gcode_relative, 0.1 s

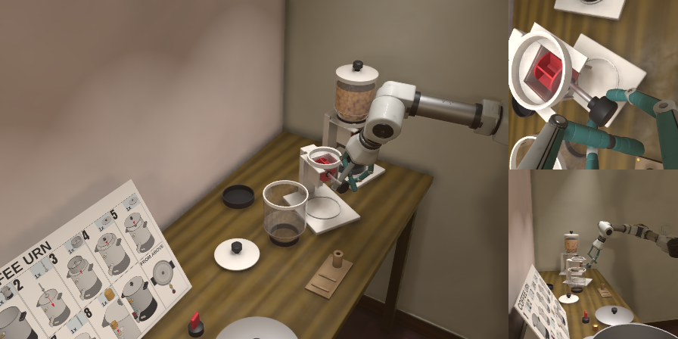R 410 -717 163, 27 -40 -88, -50 72 -48, 58, tips 0 53 155, 23 13 204, -23 12 205. Base. Camera 513 465 986, 9 -82 -56, -99 -11 -1

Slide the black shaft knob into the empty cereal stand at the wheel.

G91 G1 X0.3 Y-0.4 Z0.0 A0.0 B0.0 C0.0 S42.6
